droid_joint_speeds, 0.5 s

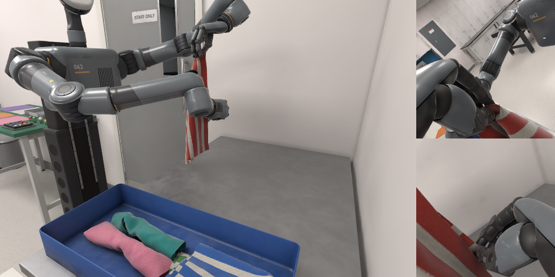R joints 66 21 -45 61 121 -63 7, 593 143 1074, -67 61 -43, 67 74 1, 0, tips 17 43 121, 24 56 124, 6 56 123, -13 52 121. L joints 93 58 -57 65 153 -104 -69, 548 128 1280, -17 -29 -94, 47 81 -34, 0, tips 16 -42 122, 24 -56 124, 6 -58 124, -13 -52 121. Torso joints 688. Base. Camera 1004 -626 1260, -46 83 -32, 88 48 0

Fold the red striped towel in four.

[0.13, 0.01, 0.01, -0.12, -0.06, -0.12, -0.10, 1.00, 0.000, 0.000, 0.000, 0.000, 0.000, 0.000, 0.000, 0.000, 0.000, 0.000, 0.000, 0.000, -0.01, 0.05, 0.01, 0.09, 0.01, 0.00, 0.01, 1.00, 0.000, 0.000, 0.000, 0.000, 0.000, 0.000, 0.000, 0.000, 0.000, 0.000, 0.000, 0.000, 0.000, 0.000, 0.000, 0.000]
